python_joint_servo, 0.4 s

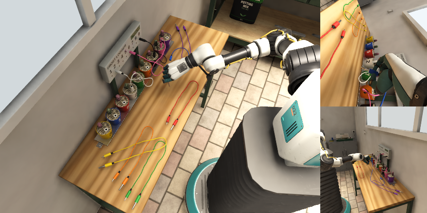R joints -24 56 117 39 -21 -30, 443 -380 108, 59 -23 -77, 61 76 24, 1, tips 17 36 105, 19 58 107, 7 45 62, -10 43 56, -23 42 51. Torso joints 429. Base. Camera 421 337 1064, 4 -50 -86, -100 -6 -1
arm.servo_j([-0.412, 0.978, 2.041, 0.683, -0.374, -0.526])
arm.gripper.move(0.001)
arm.move_thumb(0.017, 0.036, 0.105)
arm.move_index(0.019, 0.058, 0.107)
arm.move_middle(0.007, 0.045, 0.062)
arm.move_ring(-0.010, 0.043, 0.056)
arm.move_little(-0.023, 0.042, 0.051)
torso.move(0.429)
base.move(0.000, 0.000, 0.000)

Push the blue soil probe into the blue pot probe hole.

arm.servo_j([-0.341, 0.823, 2.175, 0.608, -0.462, -0.970])
arm.gripper.move(0.000)
arm.move_thumb(0.021, 0.056, 0.092)
arm.move_index(0.023, 0.038, 0.092)
arm.move_ring(-0.011, 0.043, 0.056)
arm.move_little(-0.022, 0.042, 0.050)
